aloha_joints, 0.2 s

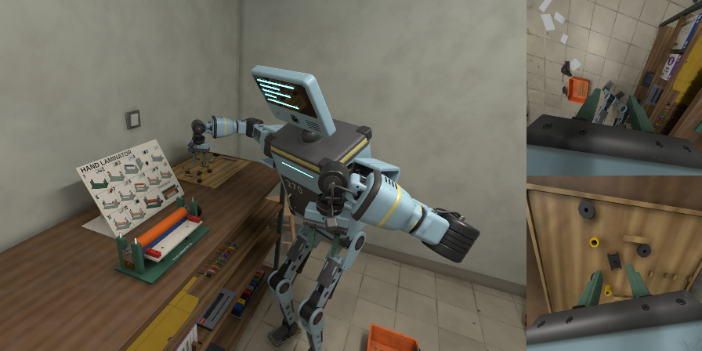R joints 120 115 -92 95 -91 92 -69, 229 -698 77, 0 0 -100, 77 -64 0, 42. L joints 127 71 -75 123 108 -109 -94, 380 338 221, 0 0 -100, 51 -86 0, 48. Torso joints 413. Base. Camera 927 744 719, -57 -71 -41, -79 61 5
[2.222, 1.242, -1.307, 2.145, 1.881, -1.906, -1.643, 0.44, 2.087, 2.004, -1.599, 1.664, -1.596, 1.601, -1.212, 0.39, 0.413, 0.000, 0.000, 0.000]

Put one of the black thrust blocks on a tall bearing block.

[2.222, 1.242, -1.307, 2.145, 1.881, -1.906, -1.642, 0.44, 2.085, 2.004, -1.607, 1.663, -1.596, 1.591, -1.212, 0.33, 0.413, 0.000, 0.000, 0.000]
